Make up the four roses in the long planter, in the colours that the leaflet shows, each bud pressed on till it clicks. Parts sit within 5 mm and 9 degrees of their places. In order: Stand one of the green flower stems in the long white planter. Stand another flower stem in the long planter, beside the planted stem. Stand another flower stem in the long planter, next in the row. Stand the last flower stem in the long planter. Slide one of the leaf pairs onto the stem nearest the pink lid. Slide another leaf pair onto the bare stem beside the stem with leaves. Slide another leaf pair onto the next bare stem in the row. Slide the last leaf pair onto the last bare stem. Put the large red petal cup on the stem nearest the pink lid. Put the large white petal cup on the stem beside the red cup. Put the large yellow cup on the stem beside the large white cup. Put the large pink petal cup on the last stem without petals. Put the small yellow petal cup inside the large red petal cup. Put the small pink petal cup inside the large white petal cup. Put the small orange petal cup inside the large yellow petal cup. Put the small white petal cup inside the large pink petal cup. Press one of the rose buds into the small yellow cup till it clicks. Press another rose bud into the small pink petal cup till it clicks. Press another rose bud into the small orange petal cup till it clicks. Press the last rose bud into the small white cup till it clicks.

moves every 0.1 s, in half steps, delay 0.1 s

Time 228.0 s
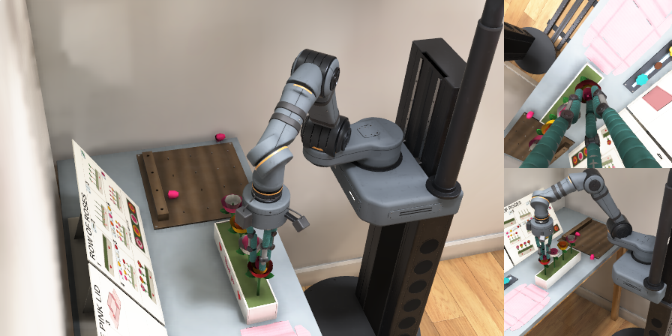C540 R509794523500600500518500402022e533702574

R498502498500500500500
R498502500
hold
hold
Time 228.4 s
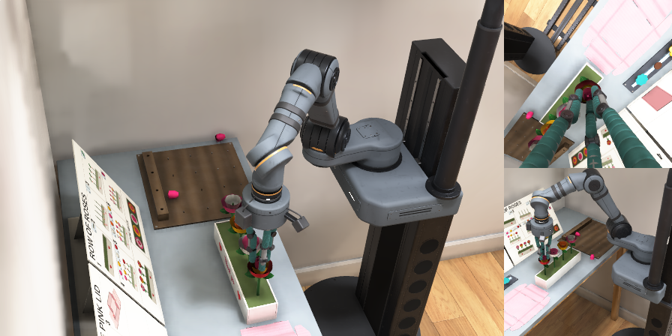C540 R509794523500600499518499402022e533701574

R500502500
hold
R500502500502500500510
R500502502502500500509
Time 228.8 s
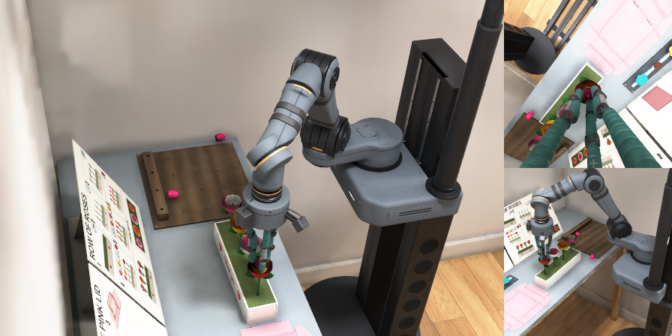C540 R509794523500600500518500402022e533701574

hold
hold
hold
hold
R500478500
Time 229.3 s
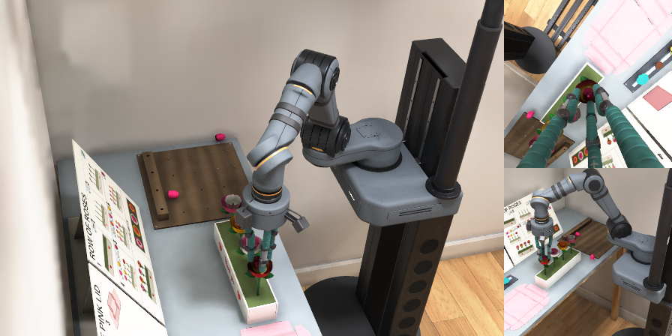C540 R509794524500600500518500402031e533702574

R497454503
R487440524500504500500
R471442549500508498507
R451472577500514498500
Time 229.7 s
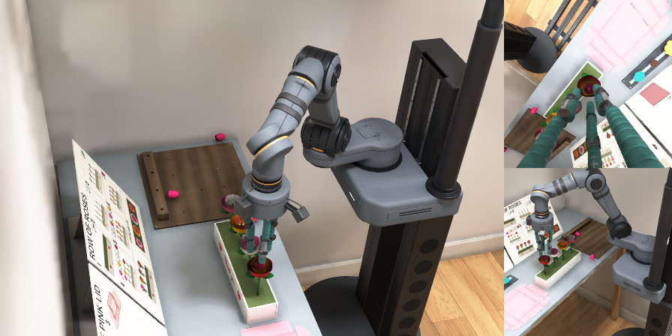C540 R507784527500600500516500401031e534699580

R438506599500518500500
R436522609502518500500
R435522611502518500500
R434522608500520500500
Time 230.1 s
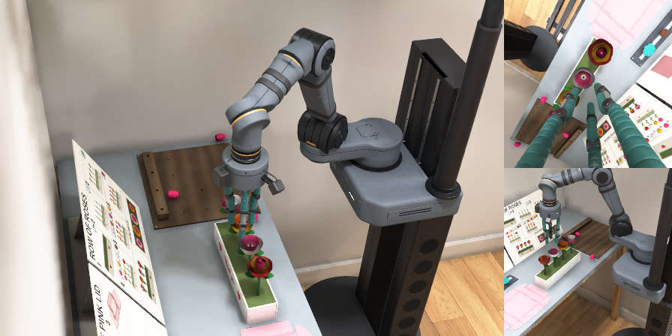C540 R494785548500600500503500400038e530697594

R434522608500520500500
R433520610502518500500
R436520609502518500500
R436522609500520500500
